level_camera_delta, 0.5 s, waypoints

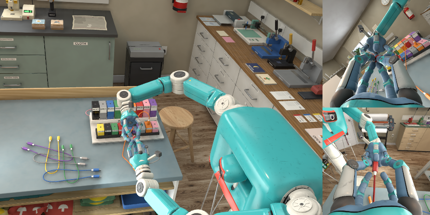R -9 898 1071, 29 26 -92, -73 68 -4, 33, tips 0 -23 123, 23 0 123, 0 23 123, -23 0 123. L 1 905 1042, -30 -25 92, 95 0 31, 5, tips 0 10 122, 14 0 123, 0 -8 124, -6 0 123. Base. Camera 1123, 7 56 82, 99 -12 0

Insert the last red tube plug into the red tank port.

R503500494496500499481t500511500i491500500m500491500r509500500 L500500498500500500495t500492496i484499492m500513493r516499491 B500500500
